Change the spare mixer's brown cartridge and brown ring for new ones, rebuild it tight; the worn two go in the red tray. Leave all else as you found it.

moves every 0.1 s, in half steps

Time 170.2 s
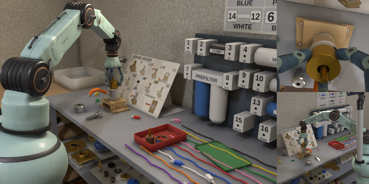C517 R464600627500600500517500401045t500470646i527516646m474515646e440507549

R502500499500560500500
hold
hold
hold
Rt500517494i480487491m520487491
R502500499500494500500t500499500i499500500m501500500
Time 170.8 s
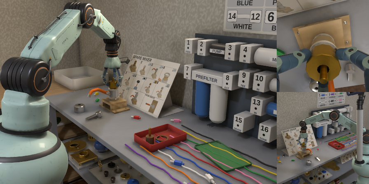C517 R464600627500600500490500400045t500470646i527516646m474515646e440506549

R501500499500488500500t500498500i502501500m498501500
R500500500500478500500t500496500i503502500m497502500
R500500500499444499500t500495500i505502500m496504500
R500500500499410499500t500495500i505502500m495504500
R500500500500394500500i503501500m497502500
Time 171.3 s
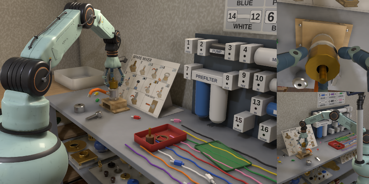C517 R465600627500600499532499405058t500463646i532519646m468519647e440507549

R500500500500392500500t500499500
R500500500500392500500
R500500500500392500500
R500500500500390500500
R500500500500390500500
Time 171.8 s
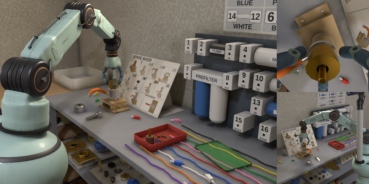C517 R464600627500600499598500480060t500462646i533519646m467519647e440507549

R500500500500392500500
R500500500500392500500
R500500500500392500500
R500500500500392500500
R500500500500392500500
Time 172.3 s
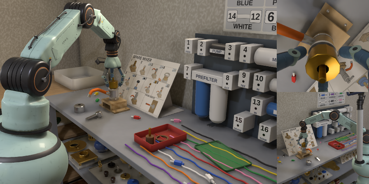C517 R464600627500600500574500567060t500462646i533519646m467519647e440506549

R500500500500392500500
R500500500500392500500
R500500500500392500500
R500500500500392500500
R500500500500392500500
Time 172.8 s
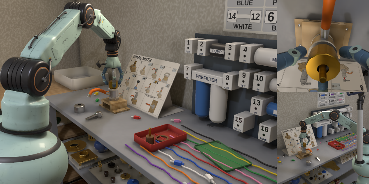C517 R464600627500600500470500595060t500462646i533519646m467519647e440506549

R500500500500392500500
R500500500501392499500
R500500500501392499500
R500500500499392499500
R500502500499392499500
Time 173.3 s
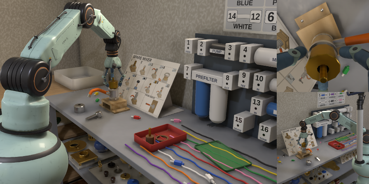C517 R464600627500600500403500523060t500462646i533519646m467519647e440507549

R500500500500392500500
R500498500500392500500
R500500500501390499500
R500502500501390499500
R500500500500398500500
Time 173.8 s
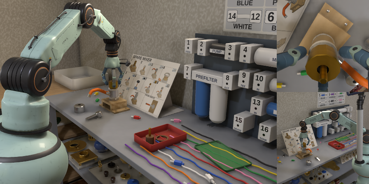C517 R464600627500600500431500427060t500462646i533519646m467519647e440506549

R500500500500438500500
hold
R500500500500498500500
R500500500500500500500
hold
Rt500506500i495497500m505497500
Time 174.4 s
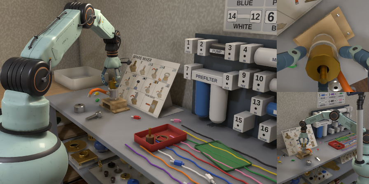C517 R464600627500600500454500411060t500462646i533519646m467519647e440507549

R500500500500504500500t500503499i497498499m504497499
R500500500500512500500t500513497i484490495m517490495
R500500500500548500500t500504500i497498500m504497500
R500500500500584500500t500500501m501499500
R500500500500598500500t500512496i483492494m516489493
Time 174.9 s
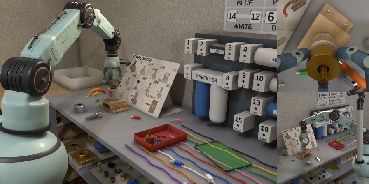C517 R464600627500600500420500440049t500468646i528516646m473517646e440506549

R500500500498602501500t500525489i469483483m530481483
R500500500498602501500t500530485i463480476m536478476
R500500500500602500500i464481477
R500498500500602500500m535477477
R500498500500604500500
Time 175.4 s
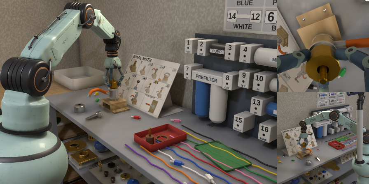C517 R464600627500600500403500524045t500470645i526514645m474517645e440507549

R500498500500602500500
R500498500500602500500
R500498500501604501500
R501498502501602502500
R501498501500602500500
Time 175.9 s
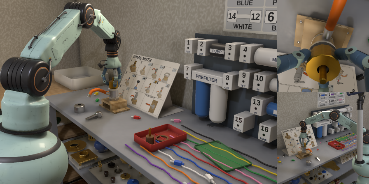C517 R464600627500600500475500597045t500470645i527514645m475516645e440506549

R500498500498602501500
R500498500500602500500
R500498500500602500500
R500498500501602502500i464482477m534476477
R501498501501604501500
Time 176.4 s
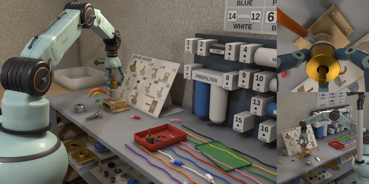C517 R464600627500600500566500575045t500470645i526514645m474516645e440506549

R500498500500602500500
R500498500500602500500
R502498499500602500500
R501498499501604501500
R500498500501602502500
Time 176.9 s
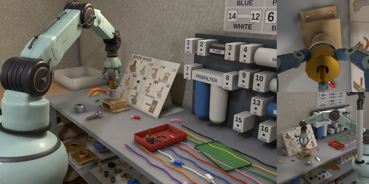C517 R464600627500600500599500487045t500470645i526515645m474516645e440507549

R500498500500602500500
R500498500500602500500
R500498500500602500500
R500498500500602500500
R500498500500602500500
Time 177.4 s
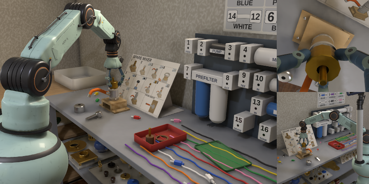C517 R464600627500600499544499410045t500470645i526515645m474516645e440507549

R500498500501604501500
R500498500501596501500i464483478m534476477
R500498500500558500500
R500498500500520500500
hold
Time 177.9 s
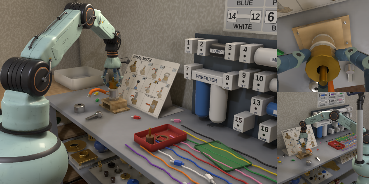C517 R465600627499600500490500401045t500470645i525515645m474516646e441507549

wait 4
R499496499
hold
hold
R499496499500498500500t500515494i480490491m519487491
R499496499500494500500t500499500i499500500m501500500
R499496499500490500500t500498500i502501500m499501500
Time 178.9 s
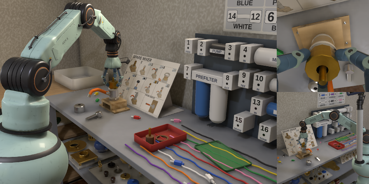C517 R465600627499600500492500400047t500468645i526516646m472515646e441507549

R499498501501480499500t500497500i503502500m497502500
R499500501501446499500t500498500i503502500
R500500500500410500500
R502500499499394498500i501500500m499501500
R502500499500392500500t500499500i502500500m498501500
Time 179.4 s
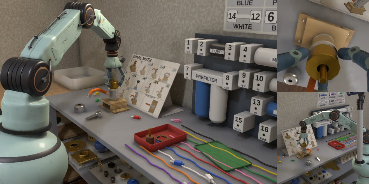C517 R464600627500600500542500409054t500465646i530518646m470517646e440506549

R500500500500392500500t500498500i502501500
R500502500500392500500t500498501i502501501m498501501
R500500500500390500500t500498501i502501501
R500500500502390499500
R500500500502392499500
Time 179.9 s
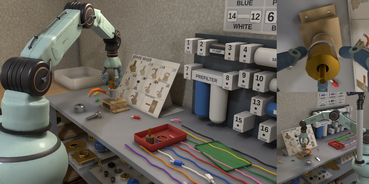C517 R464600627500600500600500490060t500463647i532519647m467519647e440506549

R500500500500392500500
R500500500500392500500
R500500500500392500500
R500500500500392500500
R500500500499390499500
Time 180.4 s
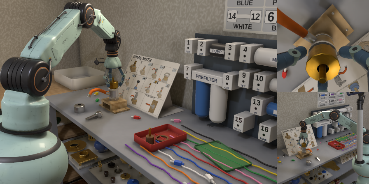C517 R464600627500600500560500580060t500462647i533519647m467519647e440506549

R500500500499390499500
R500500500500392500500
R500500500500392500500
R500500500500392500500
R500500500500392500500
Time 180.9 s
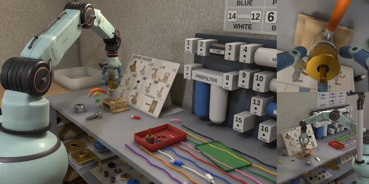C517 R464600627500600500461500592060t500462647i533519647m467519647e440507549

R500500500501390499500
R500500500501390499500
R500500500500392500500
R500500500500392500500
R500500500500392500500
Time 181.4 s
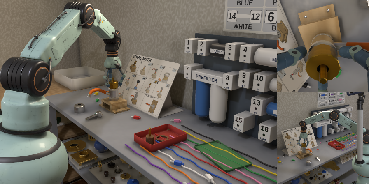C517 R464600627499600500400499502060t500462647i533519647m467519647e440506549

R500500500501392499500
R500500500501392499500
R500500500499392499500
R500500500499398499500
R500500500500438500500
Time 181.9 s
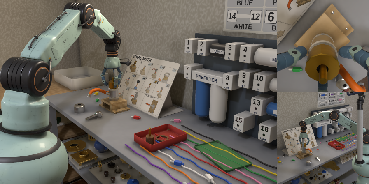C517 R464600627500600499446499416060t500462647i533519647m467519647e440507549

R500498500500480500500
hold
hold
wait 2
R500502500
hold
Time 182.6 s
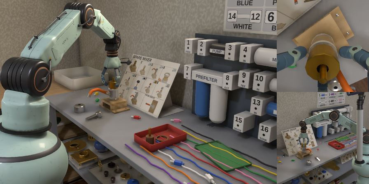C517 R464600627500600499454499411060t500462647i533519647m467519647e440507549

hold
hold
R500500500501502501500t500511500i490494500m510495500
R500500500501512501500t500508498i490494497m510494497
R502500499500548500500t500503500i497498500m504498500
R500500500500584500500t500507498i492495497m508495497
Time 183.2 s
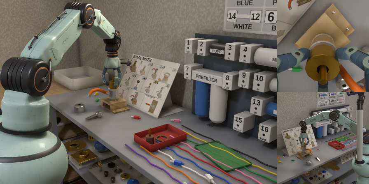C517 R464600627500600500433500426049t500467646i528516647m472517647e440507549

R500500500500598500500t500520493i477487490m523486490
R500500500500602500500t500530486i464480478m535478478
R500500500500602500500t500532484i462479475m538476474
R500500500499602501500
R500498500499604501500m536476475
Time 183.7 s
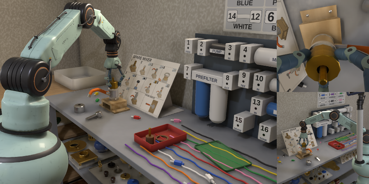C517 R464600627500600500401500514044t500470646i526514646m474517646e440507549

R500498500500604500500i462480476
R500500500500602500500
R500500500500602500500
R501498501500602500500
R501498502500602503500
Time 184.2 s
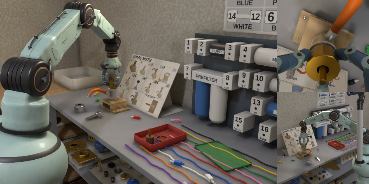C517 R464600627500600500448500585044t500470646i526515646m474516646e440506549

R500500500501602502500
R500500500500602500500m536475475
R501498502498604501500
R503498500498602501500
R502498499500602500500
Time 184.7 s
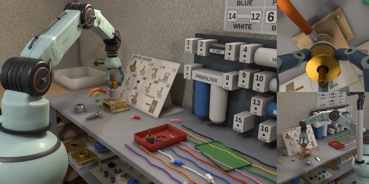C517 R464600627500600499542501591044t500470646i526515646m474516646e440507549

R502498499500602500500
R502498499501602502500
R502498499501602502500
R502498499500604500500
R501498499500602500500i462481476m536474475
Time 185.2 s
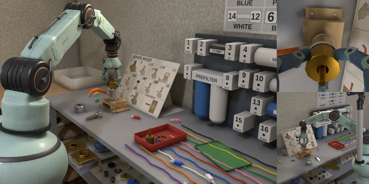C517 R464600627500600500600500506044t500470646i526515646m474516646e440507549

R502498499500602500500
R501498499500604500500
R500498497500602500500
R500498497500602500500
R500498497500602500500
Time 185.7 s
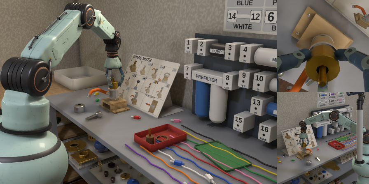C517 R465601627500600499561500421044t500470646i525515646m473515646e440507549

R499498499500602500500
R499498499500602500500
R499498499500594500500
R499498499500560500500
hold
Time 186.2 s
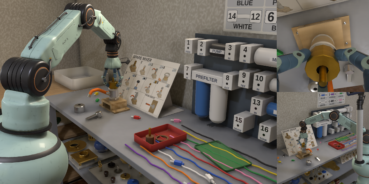C517 R465601627500600499490499400044t500470646i525515646m473515646e441507549

hold
R499498499501500499500
hold
hold
R499498501500498500500t500524490i471484484m529480483
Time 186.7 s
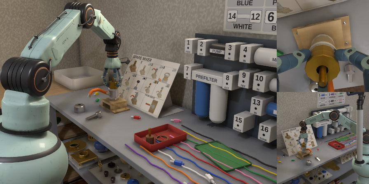C517 R465601627500600500490500400044t500470646i525515646m473515646e440507549

R499498501500494500500t500509497i489494496m511492496
R499498499500490500500t500499500i501500500m499500500
R497500500500480500500t500497500i503501500m498501500
R499500501500448500500t500496500i504502500m497503500
R500500500500416500500t500494500i506503500m496503500
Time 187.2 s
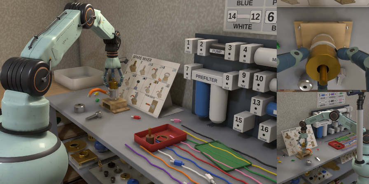C517 R464600627500600500521500402053t500465646i529518646m470517646e440507549

R500500500500402500500t500496500i506502500
R500500500500398500500i504501500
R500500500502398499500i501500500
R500500500502398499500
R502500499500398500500
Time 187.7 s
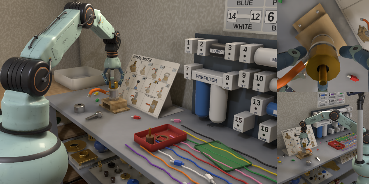C517 R464600627500600500592500462060t500462646i533519646m467519647e440506549

R502500499500398500500
R500500500500398500500
R500500500500398500500
R500500500500398500500
R500500500500398500500
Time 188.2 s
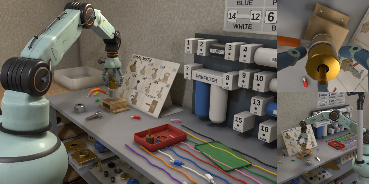C517 R464600627500600500588500547060t500462646i533519646m467519647e441507549

R500500500500400500500
R500500500500400500500
R500500500501398499500
R500500500501398499500
R500500500499398499500
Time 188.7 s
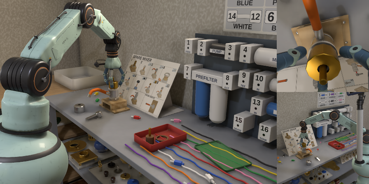C517 R465600627500600500501500600060t500462646i533519646m467519647e441506549

R500500500499400499500
R500500500500398500500
R500500500500398500500
R500500500500398500500
R500500500500406500500
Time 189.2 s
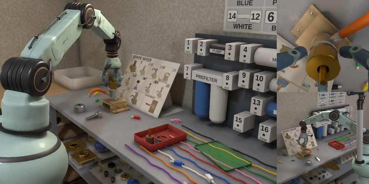C517 R464600627499600500418500558060t500462646i533519646m467519647e441507549

R500500500501442499500
R500500500501478499500
hold
hold
R500500500500504500500t500505500i495497500m505497500
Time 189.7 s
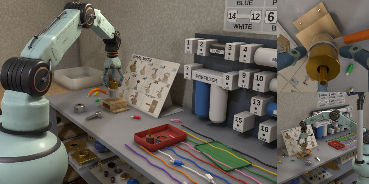C517 R464600627500600500410500543060t500462646i533519646m467519647e440506549

R500500500500514500500t500511500i490494500m510495500
R500500500499548501500t500502500i496498499m504498499
R500500500499582501500t500512496i484491494m516491494
R500502500500596500500t500523490i471484484m529482484
R500500500500600500500t500530485i463480476m537478476
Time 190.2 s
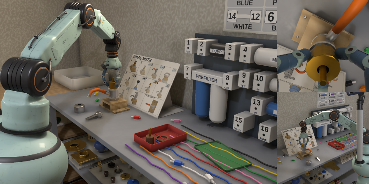C517 R464601627500600500452500588045t500470645i527514645m474516646e440507549

R500498500500600500500t500529486i463481477
R500498500500598500500
R500498500500598500500m535478477
R501498501500600500500i463482477
R501498502501600502500
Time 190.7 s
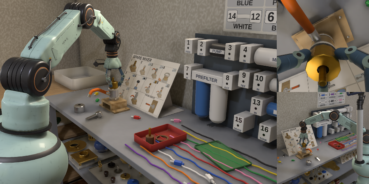C517 R464601627500600500535500594045t500470645i527514645m474515646e440507549

R500498500501600502500
R502498499500600500500
R502498499500600500500
R502498499500600500500
R502498499501600502500
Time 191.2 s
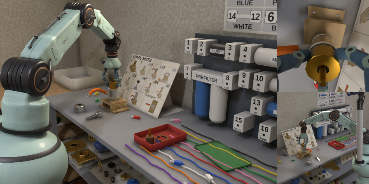C517 R464601627500600500599500516045t500470645i527514645m474516646e440507549

R502498499501598502500
R502498499498598501500
R500498500498600501500i462484477m534477477
R501498502500598500500
R503498500502580499500i459488477m531474478
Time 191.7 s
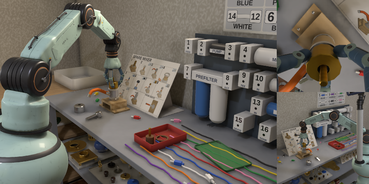C517 R464601627500600499579500438045t500470645i530510645m477519645e440507549

R503498500500558500500i458490477m529472478
R500498497500532500500i458495478m527467477
R500498497i458497478m526464477
R500498497500504500500i458498479m525462476
hold
Rt500522490i466497484m522468482
Rt500508498i489498497m509491497
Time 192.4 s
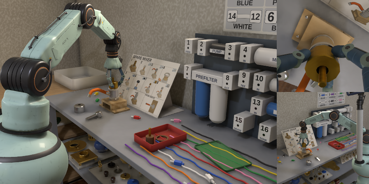C517 R465601627500600500560500420044t500470645i528507645m480523645e441507549

Rt500499500i501500500m499501500
Rt500497500i503501500m497502500
Rt500496500i503503500m495502500
Rt500488501i510510501m486504501
Rt500488500i508513501m486499501
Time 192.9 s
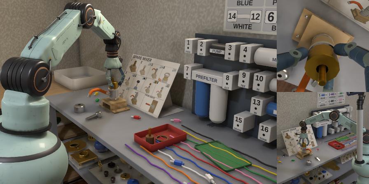C517 R465601627500600500559500420054t500465646i532509645m476526645e441507549

Rt500494500i505510501m489497501
Rt500499500i501506500m495496500
Rm497498500
R500496500i499502500
R500478500
